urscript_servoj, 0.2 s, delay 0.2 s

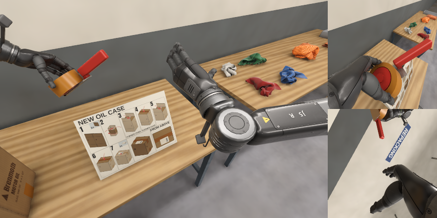R joints 94 42 -97 139 -15 -79 17, 470 -82 1281, 95 -30 7, 27 93 26, 96, tips 15 -12 123, 21 106 124, 4 106 126, -13 106 122, -28 104 102. L joints 102 59 -95 61 128 -71 7, 553 363 1181, -22 -61 -76, -97 13 19, 96, tips 14 13 122, 21 -106 124, 4 -104 126, -13 -101 122, -28 -98 105. Torso joints 385. Base. Head 0 43. Camera 76 2 1482, 72 0 -69, 0 -100 0
servoj([1.6367, 0.7307, -1.6877, 2.4203, -0.2640, -1.3823, 0.3006]) # right
rq_move(0) # right
set_thumb([0.015, -0.012, 0.123]) # right
set_index([0.021, 0.106, 0.124]) # right
set_middle([0.004, 0.106, 0.126]) # right
set_ring([-0.013, 0.106, 0.122]) # right
set_little([-0.028, 0.104, 0.102]) # right
servoj([1.7780, 1.0321, -1.6621, 1.0645, 2.2408, -1.2336, 0.1269]) # left
rq_move(0) # left
set_thumb([0.014, 0.013, 0.122]) # left
set_index([0.021, -0.106, 0.124]) # left
set_middle([0.004, -0.104, 0.126]) # left
set_ring([-0.013, -0.101, 0.122]) # left
set_little([-0.028, -0.098, 0.105]) # left
set_torso([0.385])
set_base([0.000, 0.000, 0.0000])
set_head([-0.0011, 0.7589])

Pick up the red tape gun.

servoj([1.5942, 0.4916, -1.6878, 2.3177, -0.2840, -1.5182, 0.2751]) # right
set_index([0.022, 0.105, 0.124]) # right
set_middle([0.004, 0.106, 0.125]) # right
servoj([1.6711, 0.9567, -1.5849, 1.1574, 2.4257, -1.1834, 0.0841]) # left
rq_move(21) # left
set_thumb([0.014, -0.027, 0.124]) # left
set_index([0.016, -0.078, 0.129]) # left
set_middle([0.005, -0.082, 0.125]) # left
set_ring([-0.008, -0.090, 0.123]) # left
set_little([-0.027, -0.098, 0.105]) # left
set_head([-0.0037, 0.7587])
